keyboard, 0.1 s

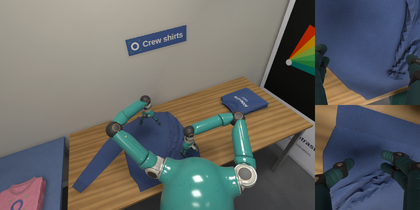R 92 1078 674, -3 100 2, -79 -1 -61, 44, tips 0 -31 145, 12 30 146, -12 30 146. L -167 983 882, 0 100 0, 97 0 -23, 126, tips 0 75 145, 12 -74 147, -12 -74 147. Base. Camera 1185, -8 67 74, 99 11 0

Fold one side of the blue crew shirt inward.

R> d12 f2 w3 e3 x1
